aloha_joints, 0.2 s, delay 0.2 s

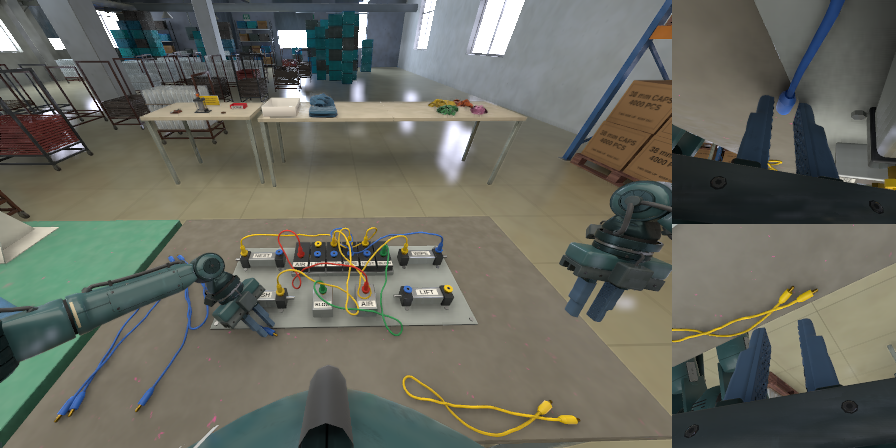R joints 88 86 -92 98 -80 103 31, 322 -469 199, -33 11 -94, -30 -95 0, 24. L joints 53 49 -79 87 106 -67 -92, 395 167 24, -28 -55 -79, 89 -45 0, 18. Torso joints 426. Base. Head -2 39. Camera 115 -2 585, 78 -2 -63, -3 -100 0
[0.919, 0.850, -1.384, 1.523, 1.856, -1.177, -1.597, 0.16, 1.531, 1.493, -1.613, 1.711, -1.405, 1.793, 0.539, 0.22, 0.426, 0.000, 0.000, 0.000, -0.029, 0.682]

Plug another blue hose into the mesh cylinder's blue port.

[0.898, 0.885, -1.384, 1.565, 1.847, -1.161, -1.596, 0.16, 1.531, 1.492, -1.613, 1.710, -1.405, 1.793, 0.539, 0.22, 0.426, 0.000, 0.000, 0.000, -0.028, 0.682]
